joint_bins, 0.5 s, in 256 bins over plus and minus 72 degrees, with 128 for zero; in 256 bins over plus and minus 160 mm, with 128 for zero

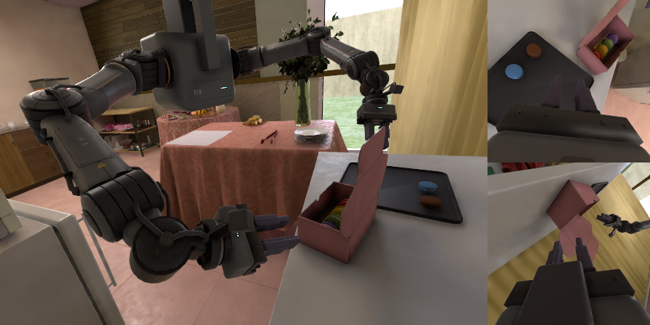R joints 65 57 -86 62 -21 57 -100, 623 -328 920, 33 89 -31, -76 45 47, 28. L joints 103 34 -125 80 -23 23 -82, 655 125 950, 27 -58 -77, -81 -56 14, 28. Torso joints 388. Base. Camera 800 -592 1184, -65 66 -37, 74 67 -11

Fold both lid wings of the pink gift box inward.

158 111 91 110 118 138 103 77 123 108 123 100 136 152 104 76 128 128 128 128
